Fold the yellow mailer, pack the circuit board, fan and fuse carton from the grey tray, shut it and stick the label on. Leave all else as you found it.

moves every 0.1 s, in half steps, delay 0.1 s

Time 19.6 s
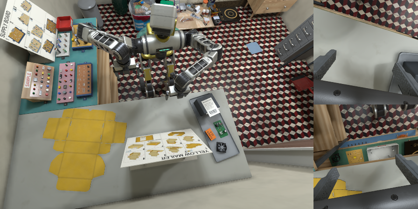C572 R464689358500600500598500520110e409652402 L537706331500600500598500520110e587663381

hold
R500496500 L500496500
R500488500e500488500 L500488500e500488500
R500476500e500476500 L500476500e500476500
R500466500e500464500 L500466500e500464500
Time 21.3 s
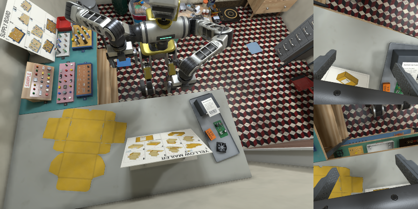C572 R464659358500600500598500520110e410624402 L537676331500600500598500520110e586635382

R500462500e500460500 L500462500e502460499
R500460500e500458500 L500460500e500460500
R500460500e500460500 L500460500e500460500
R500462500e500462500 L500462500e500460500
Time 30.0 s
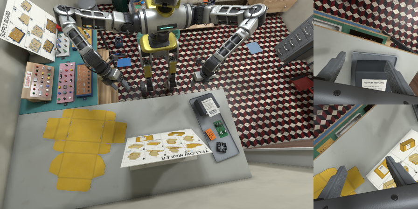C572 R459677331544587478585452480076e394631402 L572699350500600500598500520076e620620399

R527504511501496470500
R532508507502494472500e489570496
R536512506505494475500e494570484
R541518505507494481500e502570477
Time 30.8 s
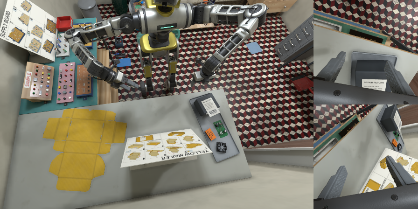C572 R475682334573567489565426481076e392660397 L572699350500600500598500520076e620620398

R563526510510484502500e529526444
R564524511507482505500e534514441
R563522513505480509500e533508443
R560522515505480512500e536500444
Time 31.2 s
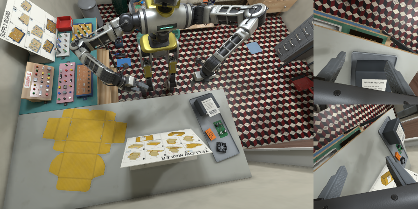C572 R488688336573568503568428484076e399666385 L572699350500600500598500520076e620620399

R554522518502480514500e539488444
R548520517500480518500e542480444
R541518515497480521500e539470449
R534518513495482522500e540466454
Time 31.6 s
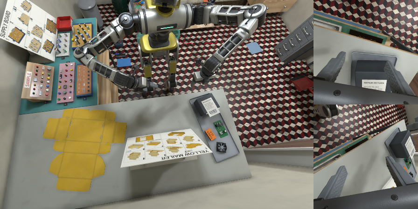C572 R500693339564575515577436494076e407664372 L572700350500600500598500520076e620620399

R526518509495484525500e541462458
R518518506493486526500e539456462
R510518502491488526500e538452471
R503514497491490526500e536454475
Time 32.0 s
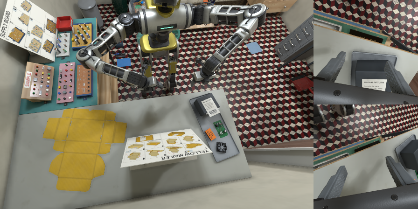C572 R506697342547586519587451507076e416656363 L572699350500600500598500520076e620620399

R498512494491492526500e535456479
R492510491488494526500e531454484
R488508489489494525500e529454488
R487504487490496522500e528456493
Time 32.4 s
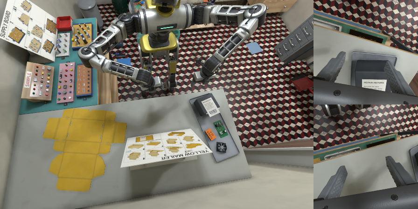C572 R506700340528595514594470516076e423646359 L572699350500600500598500520076e620620399

R486502486488498520500e525460495
R483500486488498520500e522462498
R483500486491498518500e522468498
R486498486492500515500e516474500
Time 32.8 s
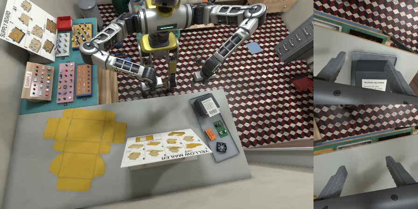C572 R503700338512599506597487520076e429637357 L572699350500600500598500520076e620620399

R487498487492500512500e516478500
R488498492495500509500e511482501
R492498494496500508500e508486501
R495498497e506492500
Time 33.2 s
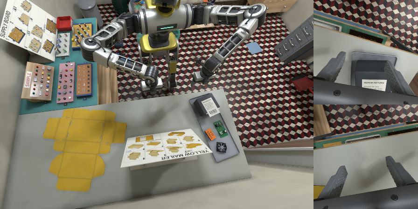C572 R500700335502600501598498520076e431632358 L572699350500600500598500520076e620620399

R497498497498500501500
hold
hold
hold
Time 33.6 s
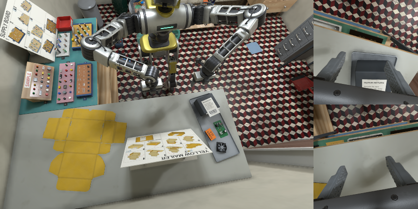C572 R499700334500600500598500520076e432631358 L572699350500600500598500520076e620620399

B500500498
B500500491
B500500482
B500500473
L499500498 B500500464
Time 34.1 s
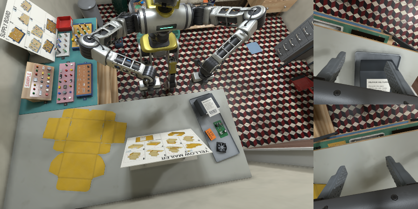C572 R495700335500600500599500517076e430631360 L569699348500600500599500517076e618620396

R498500501 B500500456
B500500449
B500500442
B500500436
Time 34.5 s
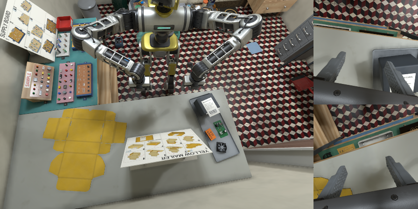C572 R480700339500600500600500503076e419631371 L555699341500600500600500503076e611620383

L497500500 B500500430
R497500500 B500500426
R497500500500502500500 L498500501500502500500 B500500422
B500500420
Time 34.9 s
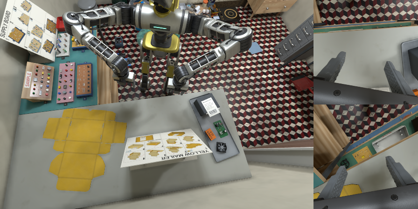C572 R458700349500600500598500481076e406631393 L531699335500600500598500481076e596620364

L500500500 B500500419
B500500419
B500500419
B500500420
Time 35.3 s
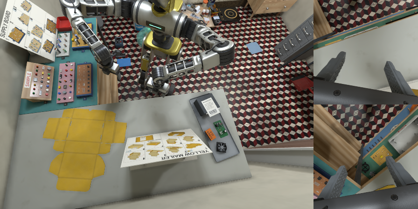C572 R436700366500600500590500457076e397631421 L504699334500600500590500457076e574620347

B500500422
B500500426
B500500431
B500500437
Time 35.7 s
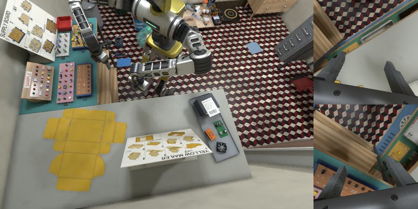C572 R420700386500600500578500438076e394631449 L478699339500600500578500438076e549620335

R502500499 B500500443
L502500499 B500500450
B500500457
B500500465
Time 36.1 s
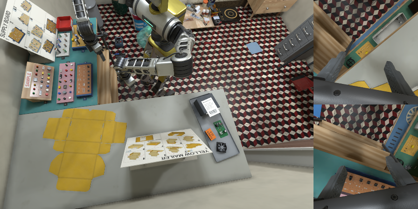C572 R411700402500600500567500426076e397631470 L462699347500600500567500426076e530620331

B500500474
R502500499 L502500499500498500500 B500500483
R502500499500498500500 B500500491
L502500499 B505500498
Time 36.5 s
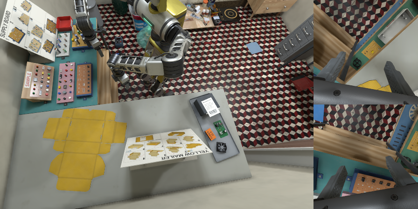C572 R409700409500600500561500421076e399631479 L455699350500600500562500422076e520620330

B516500501
B529500501
R496502495 B542500500
B552500501
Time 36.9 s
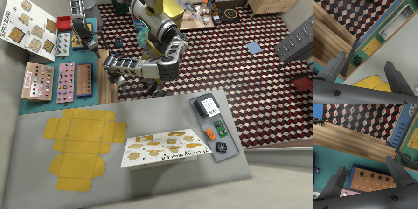C572 R402700404500600500562500422076e395631476 L449699345500600500562500422076e515620326

B559500501
B562500501
L500500500 B560500501
B555500501
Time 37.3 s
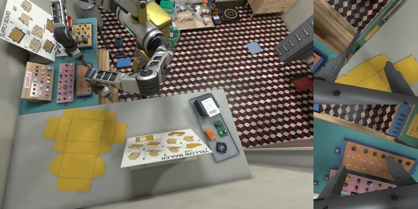C572 R382700388500600500562500422076e375631460 L428699329500600500562500422076e496620311

B548500501
B537500500
B524500500
B510500501
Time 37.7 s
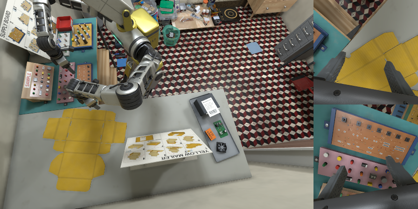C572 R367700375500600500562500422076e359631447 L413700317500600500562500422076e480620298

R503498503 B501500506
B498500515
B499500527
R500500497 B501500539
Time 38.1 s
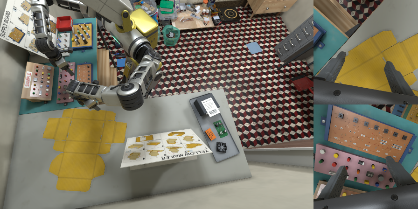C572 R367700372500600500565500424076e356631443 L416699315500600500565500424076e480620296

L502500499 B501500549
B501500558
R502500499 L502500499 B500500566
L502500499 B500500572
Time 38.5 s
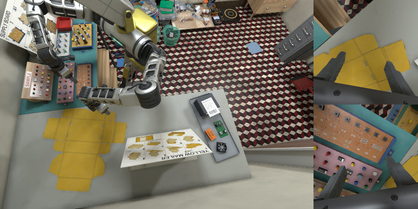C572 R375700356500600500576500435076e353631426 L432699307500600500576500435076e496620299

B500500575
B500500577
R500500500 L500500500 B500500578
B500500577
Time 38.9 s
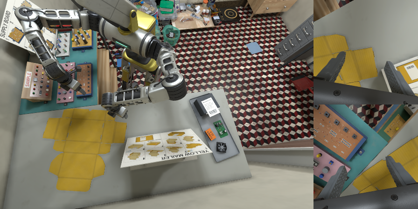C572 R390700335500600500589500454076e352631399 L457699301500600500589500454076e521620307

B500500573
B500500567
B500500560
B500500552
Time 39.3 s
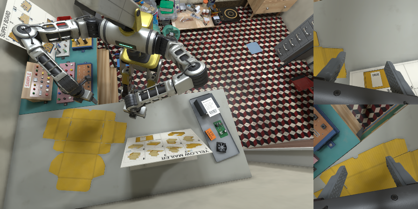C572 R408700319500600500597500474076e358631373 L481699300500600500597500474076e543620321

B500500542
R498500501 L497500500 B500500531
B500500519
R497500500 B500500508
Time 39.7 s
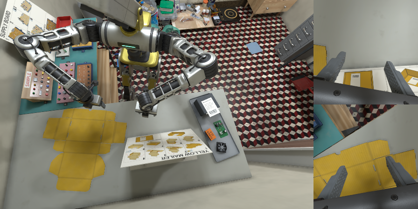C572 R419700313500600500599500485076e364631358 L493699302500600500599500485076e554620331

R497500500
hold
hold
L500500500
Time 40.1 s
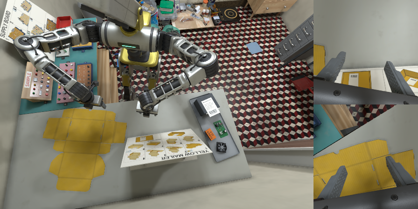C572 R420700312500600500599500486076e364631357 L494699302500600500599500486076e555620332

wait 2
R467510476494498500500 L469512479491500502500
R435522450487498500497 L436522457483498504497
R419528440486498499500 L421526449480498504500
R420526442483496499500 L422526448478498505500
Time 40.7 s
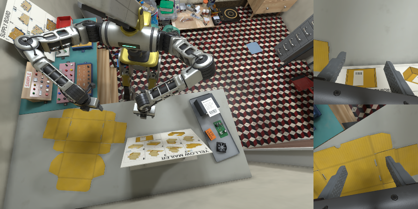C572 R413702307500600496599499487073e362633359 L487702297499600494599500486073e549621329

R424524444483496499500 L424524449478498505500e427508478
R424526444484496500497 L424524449480498507497e425510482
R420526442484498500500e488518510 L424524449480498507500
R423524442484498500500 L425524448478498505500
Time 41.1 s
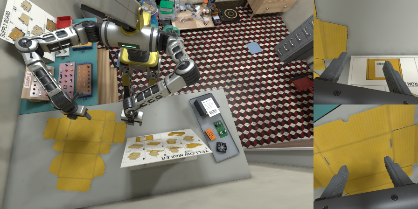C572 R396707295502599484599496490070e357639363 L471707286496598479599502488070e533623324

R423522442484496500500 L425524448478498505500
R423524442483496499497 L424524449478498505497
R423524442483498499500 L424524449478498505500
R421524443484498500500 L424524449478500505500e435552494
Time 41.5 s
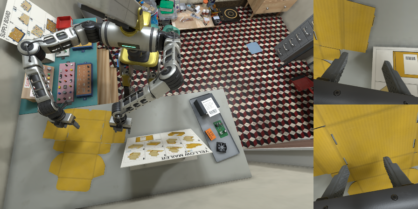C572 R379713282503596473600495493067e355644364 L454713275493593464599503489067e518630321

R424524444484498500500 L425524448478500505500e438560497
R426524442484496500497 L425524448478498505497e436570501
R424524441483496499500 L424522449478498505500e437576509
R428522445484498500500 L430520451478498505500e442580515
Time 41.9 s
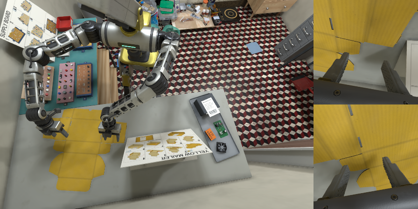C572 R362718270505593463600493496064e356651361 L438718264490586450599505489064e503642321

R456514466490498501500 L459512469
L488504489
hold
R503498500
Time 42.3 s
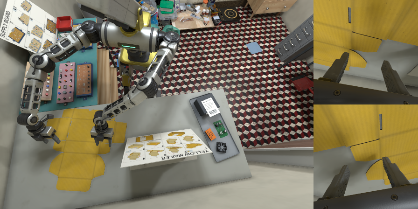C572 R352721262506590456600493498064e360657356 L428721258489581443599506489064e494653323

hold
hold
R498532501 L499534498
R498560501500502500500 L497562497e491554508
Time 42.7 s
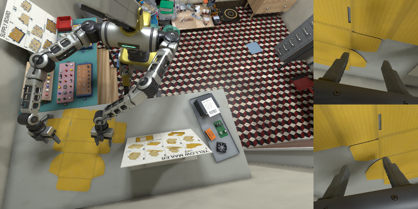C572 R352721262505589456600493498064e360657356 L428721258488581442599506489064e494653323

R500556500 L497556500e495546507
R500528500 L502528499e498522504
R501514502 L500514500
R502512499 L497512500
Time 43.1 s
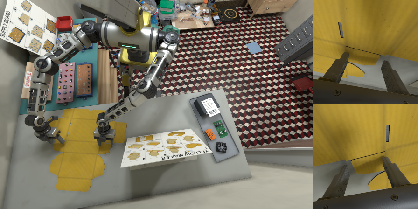C572 R352731263505590456600493497064e361662355 L428731258489581442599506489064e493662324

R512508498 L487508500
R520504499 L480504501
R517502499 L484502503
R510500499 L490500503
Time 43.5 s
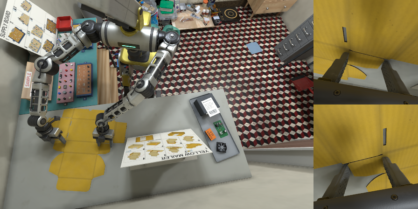C572 R354733262504590456600494497065e362663355 L426732257490581442599506490065e490664326

R510494499 L490494503500502503500
R512486498 L490486503
R513482497 L490480503
R513482497 L490480503
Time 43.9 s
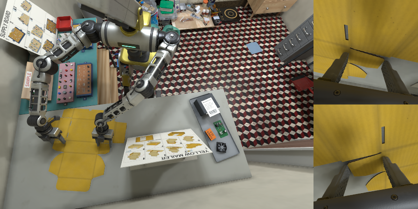C572 R354731262504590456600494496065e361662355 L426731257490581442599505490065e489664326

R514482498 L487482503
R516480497 L485480504
R519480497e498484501 L483478504
R520482499e499482498 L483480504
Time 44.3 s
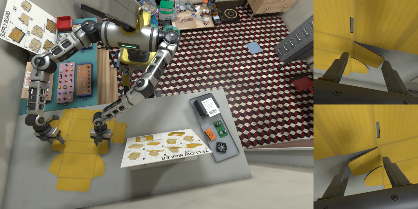C572 R355727262503590456600494496065e360659356 L425726257490581442599505490065e489661325

R522482498 L480482504
R520488499 L483486504
R507506499 L495504504
R490528501 L510526502
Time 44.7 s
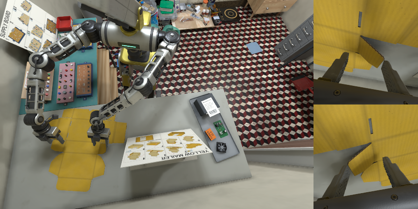C572 R357723262503590456600494496065e360656356 L423722258490581442599505490065e488660326

R483544501 L518544500
R483546501 L518548500
R488532502 L514532501
hold
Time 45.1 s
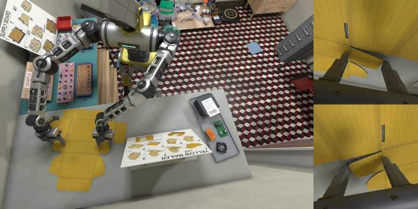C572 R353731262505590456600493497064e361661355 L427731258488581442599506489064e491663325

hold
hold
R506502498 L494502500
R512504498 L487504500
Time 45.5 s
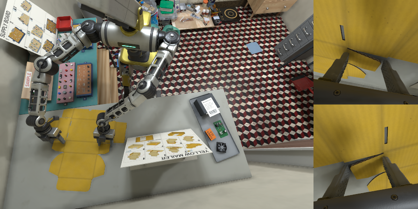C572 R353732262505590456600493497064e362662355 L427731258488581442599507489064e492663324

R513494500500498497500 L487494503500502503500
R513482500500496494500 L487480503500504506500
R516474500498494488500 L485472504501508510500
R518472500499490483500 L482472507502512514500e526476484
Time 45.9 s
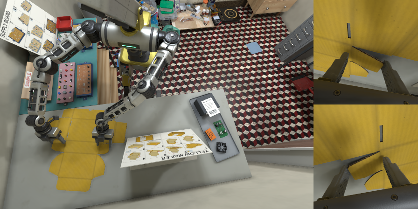C572 R355729262507589456600491498065e361661355 L425729258486580442599509488065e492663325

R523470499499488480500 L478470508501514517500e528476484
R528468500500488479500 L472468507501514520500e527478488
R534468500500488479500 L467468507502514522500
R537470500499490480500 L464468507503514519500
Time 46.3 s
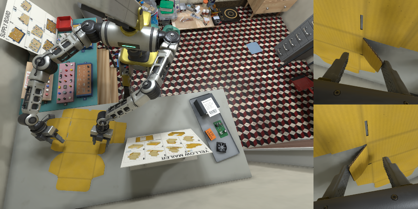C572 R359722262523587456597477505064e360661356 L421722259471578444596521480064e497658321

R540472501499492483500 L461470506502512514500
R544474500498494486500 L455474506500510513500
R543484498498492486500 L455486506500510513500
R541494499500492484500 L459496503502510514500
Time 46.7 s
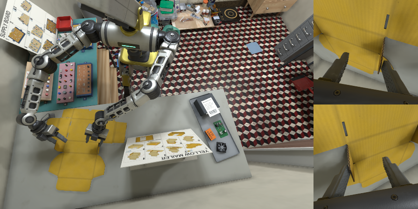C572 R368717262535583457593466511064e360660356 L412716260459575448591531472064e497657321

R544506500500492482500 L457506505500512516500
R544512500499492483476e508514494 L457514505500510516476
R528530500500494487500e514520488 L471530503500508513500
R513544500499496490484e517528489 L486542502499506508487
